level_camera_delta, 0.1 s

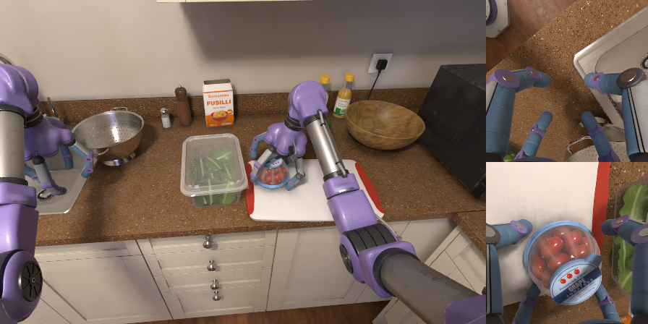R 94 579 641, -28 96 1, -66 -20 72, 144, tips 0 -82 179, 81 0 179, 0 81 179, -81 0 179. L -493 497 524, -2 100 5, -96 -1 -27, 80, tips 0 50 179, 49 0 179, 0 -50 179, -50 0 179. Camera 625, 0 65 76, 100 0 0

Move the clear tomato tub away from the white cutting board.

R500498499500500501475t500514500i488500500m500488500r513500500 L500500500500500500499i500500500m500500500r500500500
